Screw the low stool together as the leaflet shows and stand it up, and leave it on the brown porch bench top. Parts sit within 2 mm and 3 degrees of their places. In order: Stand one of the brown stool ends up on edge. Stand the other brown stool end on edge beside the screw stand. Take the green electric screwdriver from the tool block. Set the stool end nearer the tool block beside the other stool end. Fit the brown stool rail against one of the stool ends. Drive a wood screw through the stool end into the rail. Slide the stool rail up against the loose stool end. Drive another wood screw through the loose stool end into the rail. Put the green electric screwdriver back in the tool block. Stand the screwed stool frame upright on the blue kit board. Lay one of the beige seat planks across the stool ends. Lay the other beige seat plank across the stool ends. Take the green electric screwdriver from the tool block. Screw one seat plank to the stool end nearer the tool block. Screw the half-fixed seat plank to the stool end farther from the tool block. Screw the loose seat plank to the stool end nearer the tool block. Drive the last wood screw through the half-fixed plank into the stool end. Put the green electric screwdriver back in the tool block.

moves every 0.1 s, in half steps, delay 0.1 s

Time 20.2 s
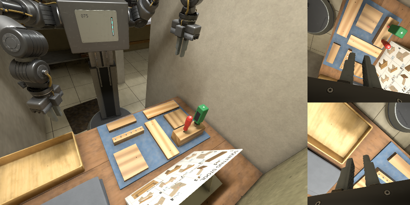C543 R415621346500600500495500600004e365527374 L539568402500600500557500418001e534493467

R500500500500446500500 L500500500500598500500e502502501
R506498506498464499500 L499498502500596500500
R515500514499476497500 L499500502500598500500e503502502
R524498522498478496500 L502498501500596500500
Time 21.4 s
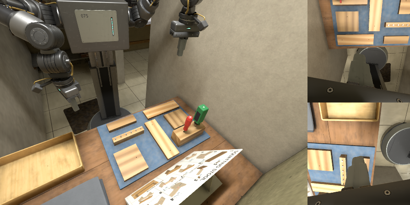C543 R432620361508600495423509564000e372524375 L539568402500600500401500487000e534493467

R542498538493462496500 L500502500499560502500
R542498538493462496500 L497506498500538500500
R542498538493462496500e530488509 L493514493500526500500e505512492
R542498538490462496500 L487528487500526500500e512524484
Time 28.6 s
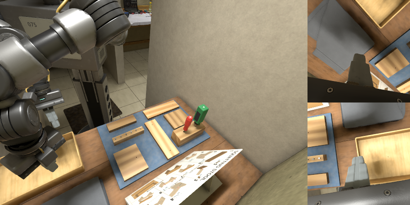C543 R428617330525591468421500438000e362515346 L447614291498600501539500592000e481524341

B536502552
L497498503 B530502542
R497498503 B522501531
B515501521
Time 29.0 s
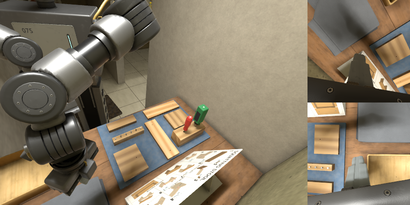C543 R444617321529591472430500428000e376515329 L468614286498600501527500596000e495524340

L494496504 B508501511
R495498503 L493496502 B502501506
B499501511
B499501522
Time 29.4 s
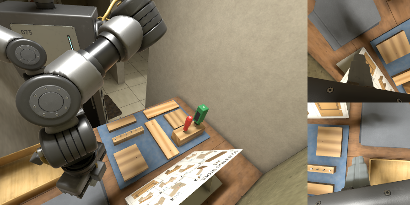C543 R446617321530591472432500426000e379515326 L471614286498600500524500597000e498524340

R503500503 L506500502 B500501532
B500501540
B500501548
R502500501 L501500503 B500501556
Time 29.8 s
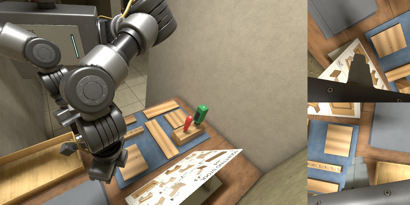C543 R459617327533591476441500419000e391515325 L488614295498600500512500599000e507524353

B500501562
B499501568
B499501573
L503500502 B500501577
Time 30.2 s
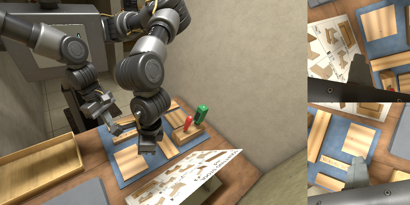C543 R477617341537591483459500409000e412515325 L513614316498600500492500600000e520524376

B500501580
R502498501 B500501582
R500498503 B499501582
B499501581
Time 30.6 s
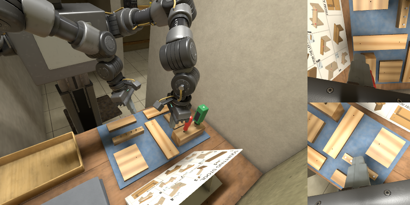C543 R497617363540591492482500402000e437515332 L537614347498600499469500595000e530524407

B499501580
B499501576
R499500498 B499501572
B499501566
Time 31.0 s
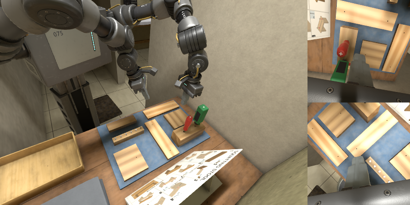C543 R509617387541591502505500400000e458515343 L552614381498600499448500585000e531524437

B499501559
L497498497 B499501553
B500501545
B500501536
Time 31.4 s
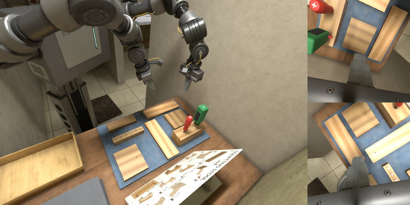C543 R514617406540591508521500402000e471515354 L557614406499600499435500576000e528524458

R499500496 L501500498 B499501526
L499500496 B499501517
L497498495
hold
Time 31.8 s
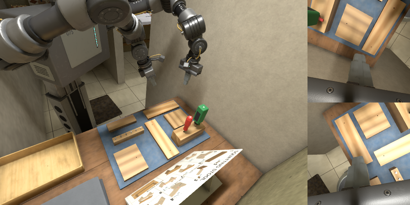C543 R515617412540591511526500404000e475515357 L558614415499600499430500572000e526524465

R500500498
hold
hold
hold
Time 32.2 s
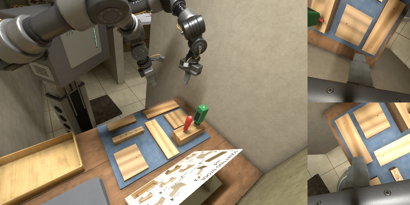C543 R515617411540591511526500404000e475515357 L558614414499600499431500572000e526524465

R507514496 L505516505 B500500500
R516532490 L512534508
R528556486e525558484 L524560515
R538574479e531580475 L533578519
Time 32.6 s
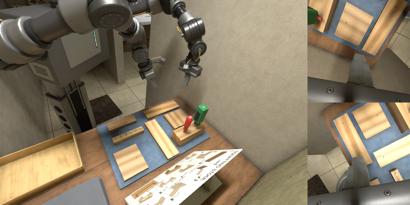C543 R518623410540591511526500404000e478521356 L560620416499600499431500572000e528528465

R544586476500498500500e533602464 L538594524500498500500
R548594475e528606469 L539600526
R547596473e521604475 L539602526
R545596473e515608476 L537600527
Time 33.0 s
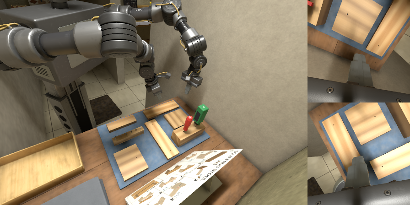C543 R527642405539591511527500404000e484542350 L568640421498600499430500571000e531542464

R538592479 L532596522500498500500
R531590483500498500500e506594488 L524592517
R518580490e500586490 L514586509
R507570494 L507574505
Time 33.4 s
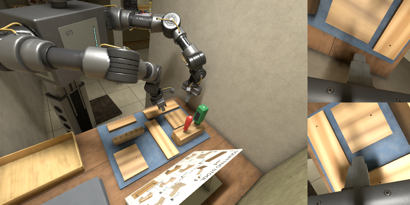C543 R534660401538592511528500404000e485561347 L574659425498600499429499571000e532558461

R502556500 L502558500
R500542500e496544501 L500542500
R498524500 L498524500
hold
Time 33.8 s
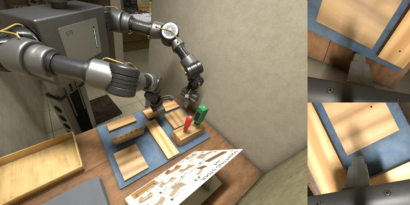C543 R534669401539592511528500404000e484571347 L574668425498600499429499571000e531565458

R500500500
L500498500
hold
hold
R500514500 L500514500498500500500
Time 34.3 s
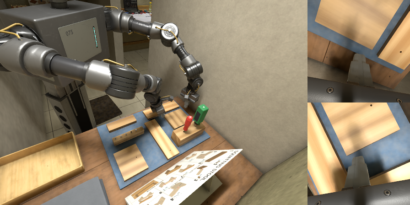C543 R534669401539591511528500404000e484571347 L574668425498600499429500571000e531565458

R502530502 L498528498
R505540503e493544504 L496540499498498502500
R510536506e490550502 L495538497497498503500
R512526506e494534508 L493526495495498503500
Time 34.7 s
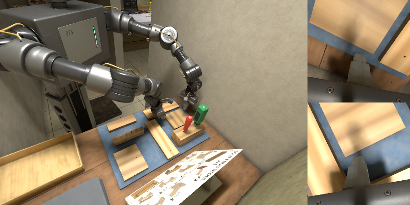C543 R535676402539592511528500404000e483578348 L573675424497600497429500570000e530571457

R514512509 L488512494495498503500
L488502494495496505500
L489502496
L490502494
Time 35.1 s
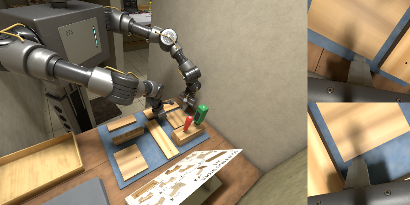C543 R536678403538592511528499404000e483580350 L572677424495600494427500569000e531572458

L490500492498500502500
R495494497 L483498487495498505500
R486488491 L474492483494496508500
R479482488 L469486480492494508500
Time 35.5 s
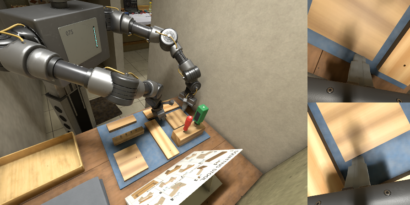C543 R535677401538592511528499404000e483579348 L570676423493599492426500567000e531572460

R477480487502502498500 L467482479492494508500
R479476488 L468480478492494508500
R479472488502502498500 L471474480492496508500
R482462492502504498500 L473462479
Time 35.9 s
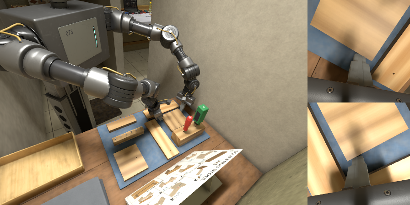C543 R530673398539592511527500404000e482576343 L565672419490599487423501564000e532568464

R485450495502508498500 L477452481497500505500
R492442508502514500500 L489444486
R496442519502518500500 L496444493
R500450529500522498500 L503450497498500502500
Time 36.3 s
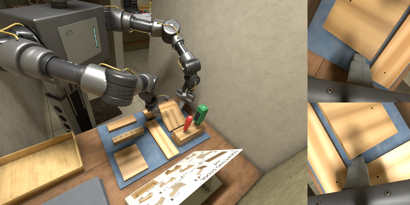C543 R527663399539592508519500402000e483569342 L563662417489598486423500564000e533561466

R501460531500522498500 L502460500
R499466531500522498500 L498470500
R496472530502522498500 L496474499
R495478524502520498500 L493478495
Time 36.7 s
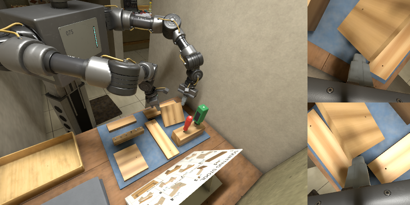C543 R526656405540592501504500400000e485566350 L565656418489598486423501564000e533556468

R496482517500516498500 L492482492
R498484509500514498500 L493486487
R500486500500512498500 L492488483
R503488487 L495490477
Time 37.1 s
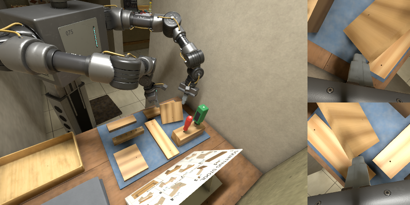C543 R524654406540592497494500400000e485565354 L565653416489598485423501564000e533554467

R507490478 L495492470
R509492469 L499496467
R509494469 L499498467
R509496469 L499500467
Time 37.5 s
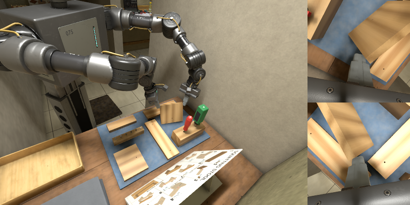C543 R525652401540592497493500400000e485564350 L565652410489598485423501564000e532555461

R509498475 L498500472
R507498484 L496500482
hold
hold
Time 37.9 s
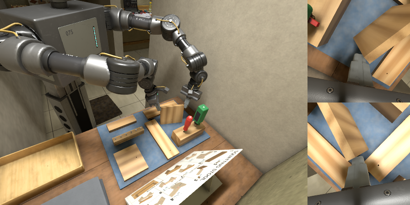C543 R526652398540592497493500400000e484564346 L566652407489598485423501564000e531556457

hold
R506500501 L493502497
R510502498 L495504497
R511500493 L497506497
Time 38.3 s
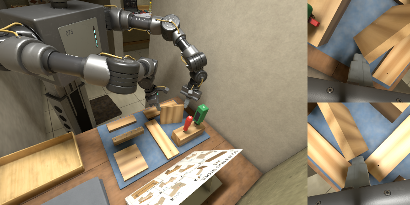C543 R526653398540592497493499400000e484564346 L566652407489598485423501564000e531556457

R509498486e499492488 L497506497
R508496482 L496504493
R508496480 L497502486
R508496480 L498502480
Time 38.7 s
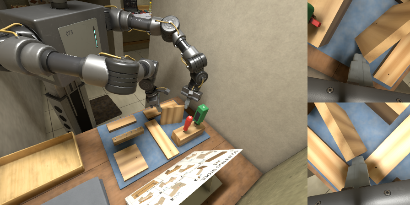C543 R527653395540592497493500400000e484563344 L567652405489598485423501564000e530557455

R508498482 L497502478
R507498484 L498502480
R507498486 L496502482
L496504482
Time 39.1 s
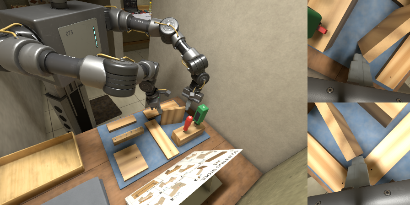C543 R528652392540592497493500400000e484563341 L568652402489598485423501564000e529558450

L496504484
R504498499 L495504489
hold
hold
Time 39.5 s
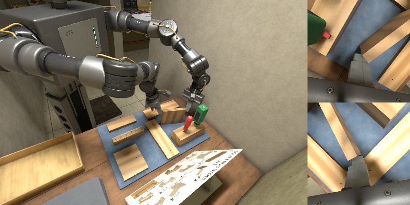C543 R528652391540592497493499400000e483563341 L568652400489598485423501564000e528559448

hold
L493502497
R500498498 L498502500
R489498496 L509502504
R476494495 L515494511
R468486493 L516480517
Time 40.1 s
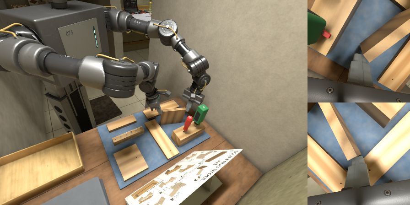C543 R526652391540591497493500400000e483562340 L569653401488598485423500564000e528560447

R456480485500498500500 L507460523
R439480473500490502500 L496444530
R424490456498482502500 L470442521500498502500
R413506440499474504500 L433452501499494504500
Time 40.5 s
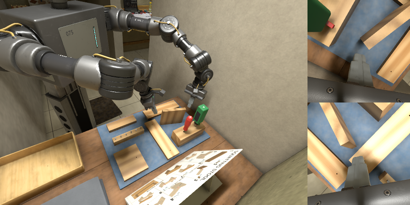C543 R516649387540591499497500400000e481559331 L570644406488598485423500564000e530551455

R408518430499468504500 L401466477497490505500
R408522427501466504500e443514392 L389474463495488505500
R408522428501466504500 L386484456494488508500
R406522429501466504500 L387494454494488508500
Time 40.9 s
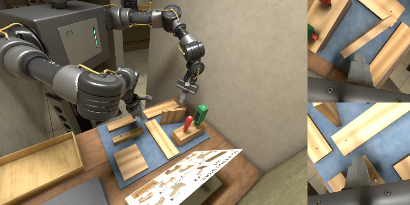C543 R498652373538592507519499402000e470562309 L551637401486597482419500558000e532545465

R411524432500466502500 L389510455492490508500
R418520437500468502500 L389522453491490506500
R431516448500474502500 L392538459491490506500
R448512462500482500500 L397550464491490504500
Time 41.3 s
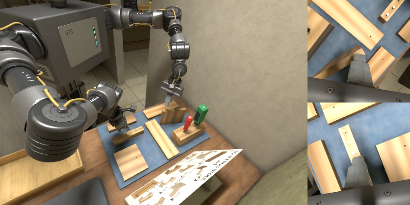C543 R481656359534593515541500409000e452569289 L528640391484596475415499552000e533551465

R470508478500490500500 L408560474491492504500
R488504490 L416566480491494504500
L433558486493496504500
L451544493495496503500
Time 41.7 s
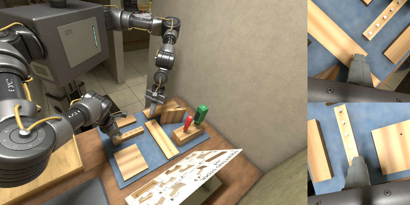C543 R475657355533593518547500412000e445570285 L510652386483594469412500547000e532563462

L470526496
L485512497
hold
hold
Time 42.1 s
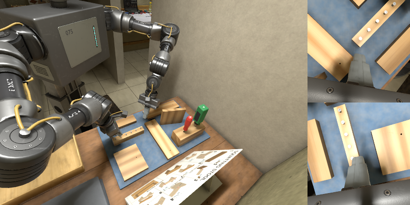C543 R475657355533593517547500412000e445570285 L504657385483593467411500546000e532567462

L502500502
hold
hold
B502500495
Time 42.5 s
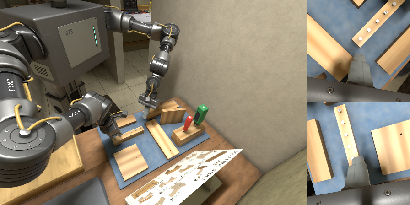C543 R475657355533593517547500412000e445570285 L505657385483593467411500546000e532567462

B506500482
L500500498 B512500463
B516499448
R500502494 L500502492 B519499440
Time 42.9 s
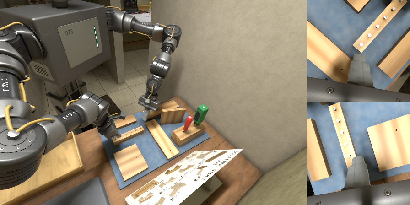C543 R473657349534593515540500408000e436570279 L504657377480593468415500552000e539567447

B519499441
B516499450
L500498504 B510499466
B505500485
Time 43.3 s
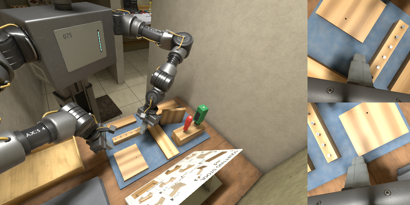C543 R466658334536593510525500403000e419570272 L501658355475593472424499566000e546567423

R501498506 L502498508
hold
L501500502
hold
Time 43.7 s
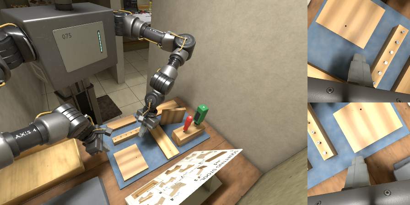C543 R465657334536593509524500403000e419570272 L501657355475593472425500567000e546567423

hold
hold
hold
hold
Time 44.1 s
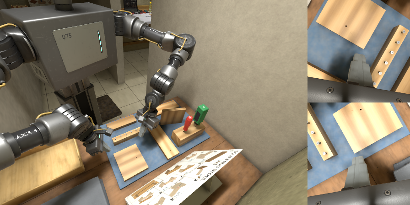C543 R465657333536593509524500403000e419570272 L501657355475593472425500566000e546567423

hold
hold
R497516499 L497516499
R497534499 L497534499
